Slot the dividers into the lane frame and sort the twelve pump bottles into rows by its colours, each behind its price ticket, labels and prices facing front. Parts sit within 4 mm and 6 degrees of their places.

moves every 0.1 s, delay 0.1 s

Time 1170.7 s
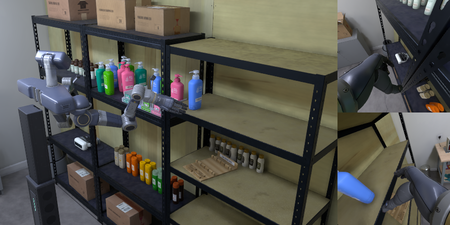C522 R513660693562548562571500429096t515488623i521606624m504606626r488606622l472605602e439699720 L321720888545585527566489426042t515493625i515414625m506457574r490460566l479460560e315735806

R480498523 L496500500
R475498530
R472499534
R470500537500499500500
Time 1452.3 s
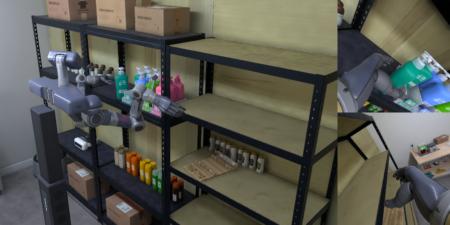C522 R515660680580548535540500408077t515500624i521593625m504592626r487593622l473593608e452702726 L401673847595523478478498402096t516513623i521394624m504393625r487393622l472396602e347735803

L498499490500483501500
L500499490500483501500
L500499491500482501500
L501499491501482500500
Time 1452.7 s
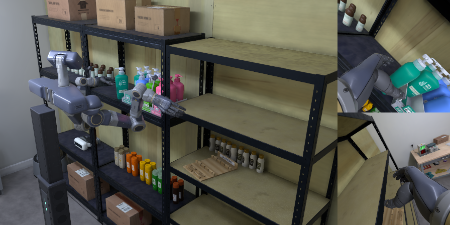C522 R515660680580548535540500408077t515500624i521593625m504592626r487593622l473593608e452702726 L401673844597524505505497400096t516513623i521394624m504393625r487393622l472396602e349737797

L502499491501482500500
L502500491500482501500e514501485
L502500490500481500500e515500486
L504500490501481500500e513500488
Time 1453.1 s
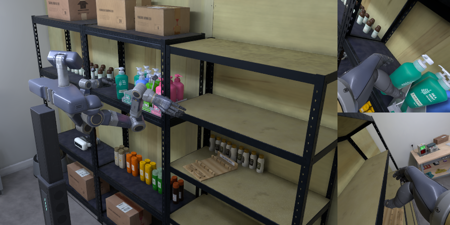C522 R515660680580548535540500408077t515500624i521593625m504592626r487593622l473593608e451702726 L402673841592524532533498406096t516513623i521394624m504393625r487393622l472396602e354738791

L504499490501482500500e513498490
L504499490500482500500e514495492
L505500490500481500500
L505500489501481500500
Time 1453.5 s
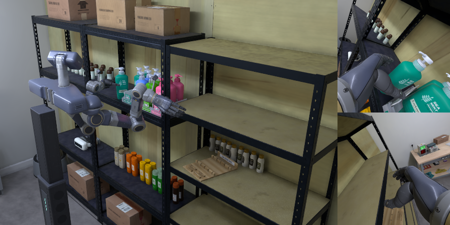C522 R515660680580548535540500408077t515500624i521593625m504592626r487593622l473593608e452702726 L405673837579524556558499419096t516513623i521394624m504393625r487393622l472396602e360737787

L505499489501482500500
L506499490500482500500e519491491
L506499490500481500500e521491483
L506500490500481500500e520491478
